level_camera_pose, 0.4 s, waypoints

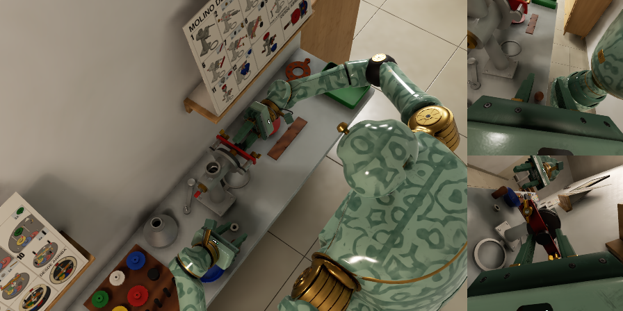R -73 1363 767, -61 0 -79, -17 -97 14, 41. L -88 1381 510, 49 61 63, 78 0 -62, 42. Base. Camera 2315, -6 88 47, 100 7 0
R482841442439500421483403514041 L478845378549561563578500438042 B500500500

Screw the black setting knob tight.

R482841442438499421541415468041
